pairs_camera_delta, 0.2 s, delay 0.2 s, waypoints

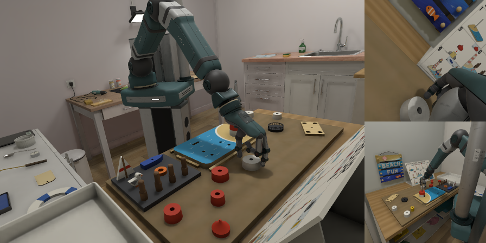R 195 103 636, 6 95 30, 62 19 -76, 40, tips 15 9 124, 15 84 125, 6 43 75. Base. Camera 1239, -12 -93 -34

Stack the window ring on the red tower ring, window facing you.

position x=+2 y=+8 z=+3 rotation rx=+0.3 ry=+0.5 rz=+0.3 grip=-2 thumb thumb_x=+0 thumb_y=+3 thumb_z=+0 index index_x=+0 index_y=-2 index_z=+0 middle middle_x=+0 middle_y=+0 middle_z=+0 | base forward=+0 left=+0 turn_left=+0.0
